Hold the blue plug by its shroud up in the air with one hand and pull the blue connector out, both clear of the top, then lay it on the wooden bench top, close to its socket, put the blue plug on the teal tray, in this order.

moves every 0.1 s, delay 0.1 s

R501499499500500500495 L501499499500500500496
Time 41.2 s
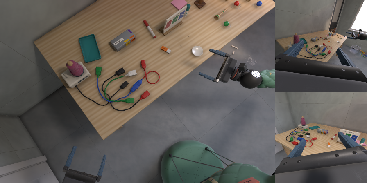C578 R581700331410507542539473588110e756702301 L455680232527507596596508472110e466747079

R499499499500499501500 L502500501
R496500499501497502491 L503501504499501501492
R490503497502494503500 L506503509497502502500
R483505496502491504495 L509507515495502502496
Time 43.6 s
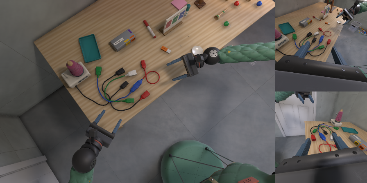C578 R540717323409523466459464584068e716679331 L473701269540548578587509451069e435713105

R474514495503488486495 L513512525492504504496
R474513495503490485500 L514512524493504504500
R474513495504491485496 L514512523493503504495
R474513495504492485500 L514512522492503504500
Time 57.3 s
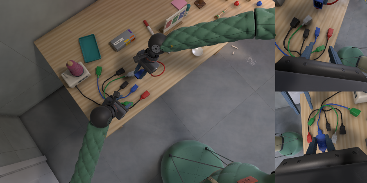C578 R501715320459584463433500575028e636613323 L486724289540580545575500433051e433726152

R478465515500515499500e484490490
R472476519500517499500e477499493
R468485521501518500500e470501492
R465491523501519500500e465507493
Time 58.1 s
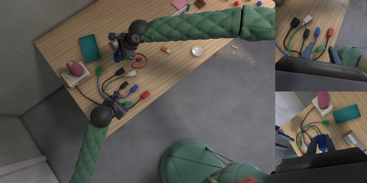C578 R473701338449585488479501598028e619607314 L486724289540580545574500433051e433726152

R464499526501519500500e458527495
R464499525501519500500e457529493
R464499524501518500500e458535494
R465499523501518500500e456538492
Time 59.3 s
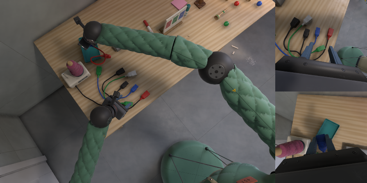C578 R431717366456586527553500585028e573648303 L486724289540580545575500433051e433726152

R502550500
R503546499500502500500e486551492
R503540499500502500500e487550491
R504532498 L502499500
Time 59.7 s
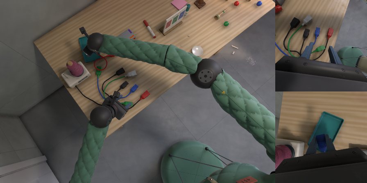C578 R431738367458586529557500582028e570663303 L486724289540580545575500433051e433726152

R503521498501501500500
R503510499
R502503498 L501498499
hold
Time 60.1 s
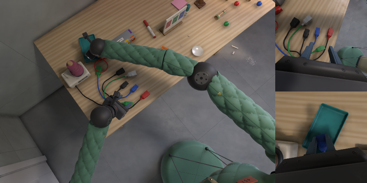C578 R431747367459586530558499581028e569670302 L486724289540580545574500433051e433726152

hold
hold
R503498498500500500512
hold
R502498499
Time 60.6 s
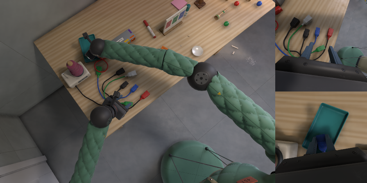C578 R431748367459586530558500581034e569670302 L486724289540580545574500433051e433726152

hold
R503495498
R505490496
R508481495
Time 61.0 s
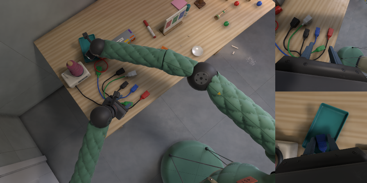C578 R431747367459586530558500581040e569670302 L486724289540580545574500433051e433726152

R511470493500500501503
R514464490500500501507
R517460488
R519461486500500500503
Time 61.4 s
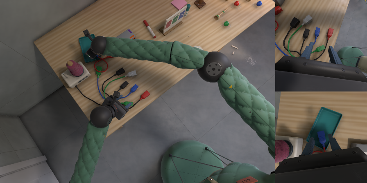C578 R436735364458585531558500581047e576658308 L486724289540580545574500433051e433726152

R520461486
R518467488
R513477491e503491500
R507487495e497501498
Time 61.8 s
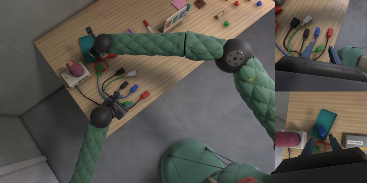C578 R443720359458585531559500581050e586641311 L486724289540580545575500433051e433726152

R503494497e493509498
Re493513499
R502498500
hold
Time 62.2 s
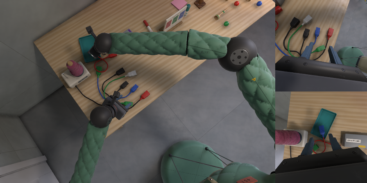C578 R444718358458585531559500581050e587638311 L486724289540580545574500433051e433726152

hold
hold
hold
hold
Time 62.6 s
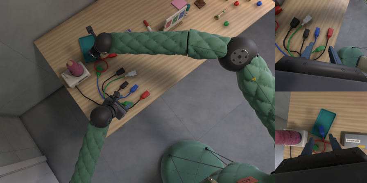C578 R444718358458585531559500581050e588638311 L486724289540580545574500433051e433726152

hold
hold
hold
hold
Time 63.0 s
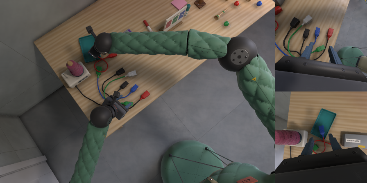C578 R444718358458585531559500581050e587638311 L486724289540580545574500433051e433726152

done
